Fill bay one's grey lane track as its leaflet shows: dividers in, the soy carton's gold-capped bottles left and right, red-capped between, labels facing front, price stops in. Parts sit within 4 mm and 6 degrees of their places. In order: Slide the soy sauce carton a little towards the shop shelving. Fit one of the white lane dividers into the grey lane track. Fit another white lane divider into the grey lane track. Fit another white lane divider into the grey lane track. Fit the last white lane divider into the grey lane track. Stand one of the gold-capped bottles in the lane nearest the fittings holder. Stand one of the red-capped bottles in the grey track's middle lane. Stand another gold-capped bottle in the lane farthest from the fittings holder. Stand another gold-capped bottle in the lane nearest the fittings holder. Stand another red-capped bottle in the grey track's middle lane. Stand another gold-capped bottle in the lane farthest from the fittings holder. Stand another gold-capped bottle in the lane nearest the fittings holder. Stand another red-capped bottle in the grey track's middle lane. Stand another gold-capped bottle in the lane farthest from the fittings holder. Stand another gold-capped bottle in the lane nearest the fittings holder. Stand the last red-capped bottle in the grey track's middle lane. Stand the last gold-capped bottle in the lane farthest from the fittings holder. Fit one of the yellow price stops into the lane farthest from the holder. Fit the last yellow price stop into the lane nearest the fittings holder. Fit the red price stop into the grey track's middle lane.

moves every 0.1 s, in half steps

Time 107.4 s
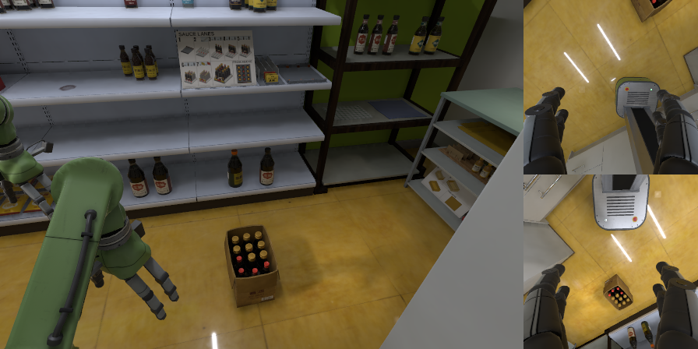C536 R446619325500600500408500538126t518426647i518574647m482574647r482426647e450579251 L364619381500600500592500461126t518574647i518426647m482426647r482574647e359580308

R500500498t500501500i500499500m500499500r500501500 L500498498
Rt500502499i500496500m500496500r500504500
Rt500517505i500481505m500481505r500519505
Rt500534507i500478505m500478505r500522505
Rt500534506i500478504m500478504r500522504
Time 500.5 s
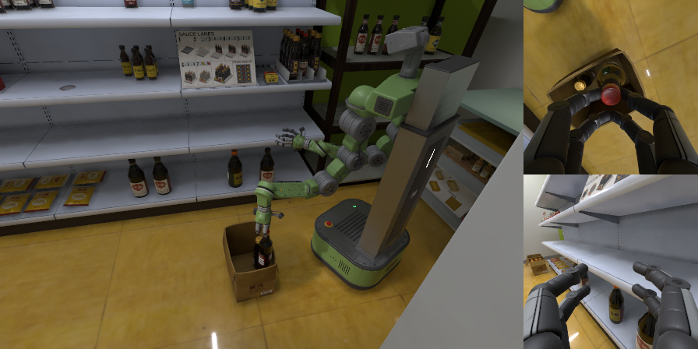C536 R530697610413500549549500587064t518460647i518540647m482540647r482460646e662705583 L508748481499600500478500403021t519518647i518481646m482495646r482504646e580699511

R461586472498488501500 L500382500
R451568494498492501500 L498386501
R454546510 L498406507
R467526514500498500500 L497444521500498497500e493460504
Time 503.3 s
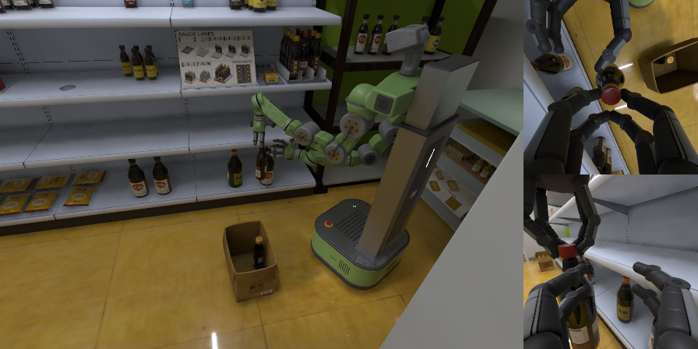C536 R519711610411500545545500589064t518460647i518540647m482540647r482460646e652703583 L500700599500600499488499401020t519518647i518482646m482495646r482504646e559657554

L509484573e484478544
L507488565e488482539
L506490552e490484532
L508492540e492486525
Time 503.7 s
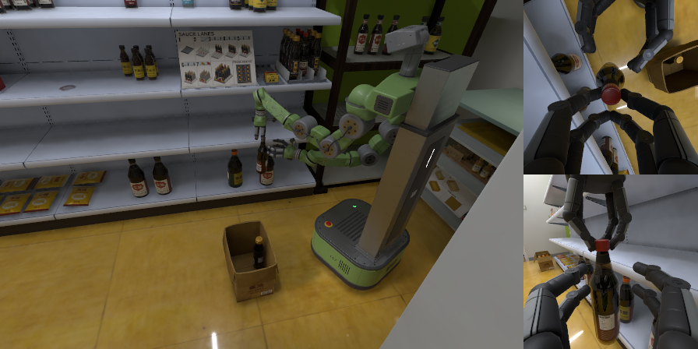C536 R519711610411500545545500589064t518460647i518540647m482540647r482461646e652704583 L501699614500600499488499401020t519518647i518482646m482495646r482504646e557654563

L506492529e494488518
L504492520e495490512
L503492513e495492509
L502492506e497494505
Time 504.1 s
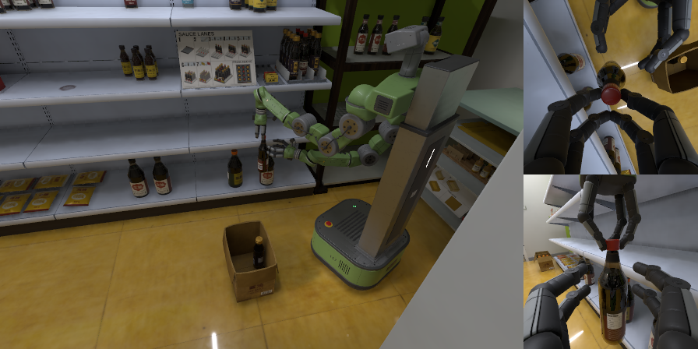C536 R519711610411500545545500589064t518460647i518540647m482540647r482461646e652704583 L501700618500600499488499401020t519518647i518482646m482495646r482504646e556652566

L503492503e497496503
Le497496503
hold
hold
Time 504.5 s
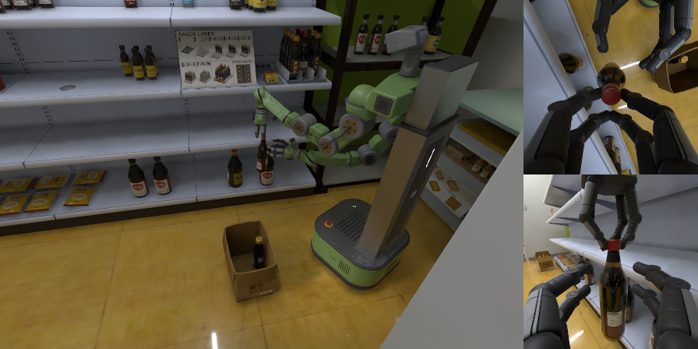C536 R519711610411500545545500589064t518460647i518540647m482540647r482461646e652704583 L501700619500600500488499401020t519518647i518482646m482495646r482504646e556652566

hold
hold
hold
hold
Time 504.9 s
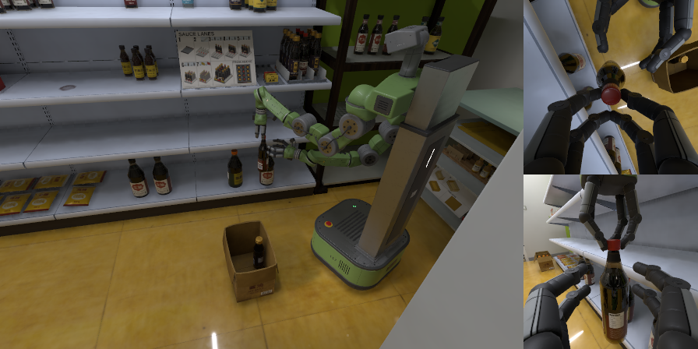C536 R519711610411500545545500589064t518460647i518540647m482540647r482461646e652704583 L501700619500600500488500401020t519518647i518482646m482495646r482504646e556652566

R501496502 L503490497
hold
L504490499
R502498499
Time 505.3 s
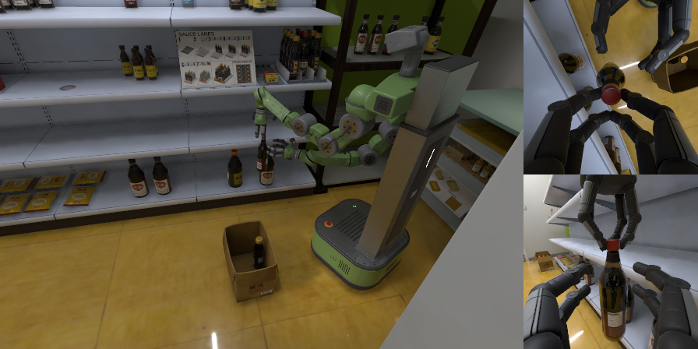C536 R519711610411500545545500589064t518460647i518540647m482540647r482461646e652704583 L502699619500600500488500401020t519518647i518482646m482495646r482504646e556652566

hold
hold
L502492499500506497500
L502492499500516497500
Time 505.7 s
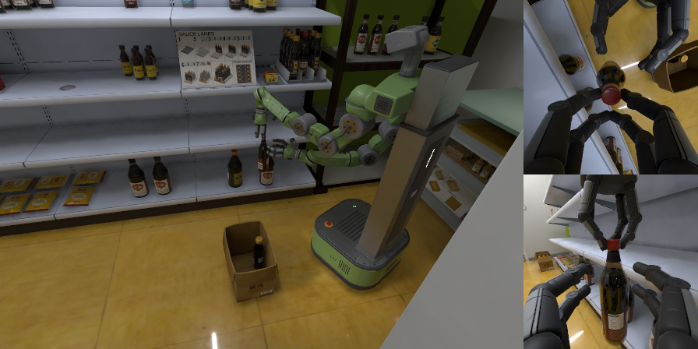C536 R519711610411500545545500589064t518460647i518540647m482540647r482461646e652704583 L501699619500600500485500401020t519518647i518482646m482495646r482504646e556652566

L504492499500532500500
L504492499500548500500
L504492499500568500500
L502492499499584498500
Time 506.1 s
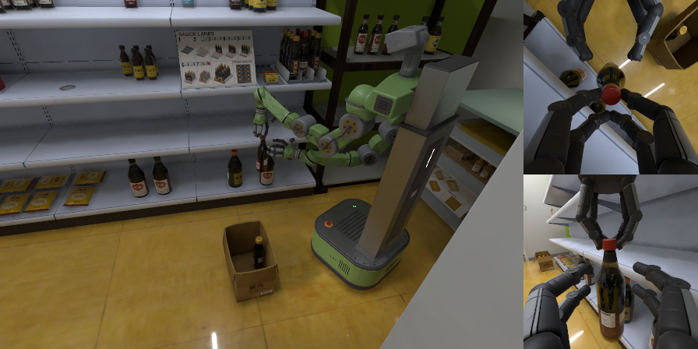C536 R519711610411500545545500589064t518460647i518540647m482540647r482461646e652704583 L502699618500600500446500416020t519518647i518482646m482495646r482504646e556654566

L503494500499594498500
L503492500499602498500
L504492499499604498500
L502490499500606500500
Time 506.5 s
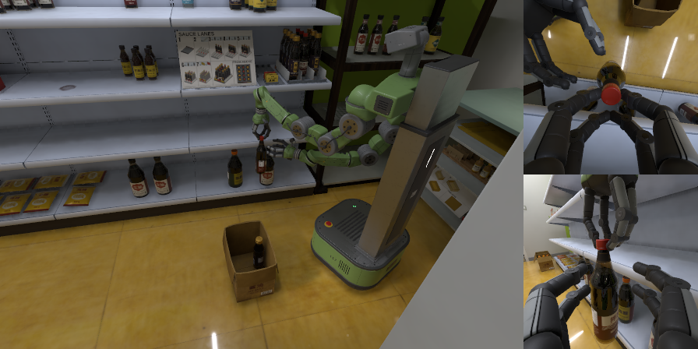C536 R518711610411500545545500589064t518460647i518540647m482540647r482461646e652704583 L502699619501600499403500475020t519518647i518482646m482495646r482504646e555657567

L503492500500606500500e498504501
L503492500499606498500e498498501
L504492499499606498500e500498503
L502492499500604500500e500496500
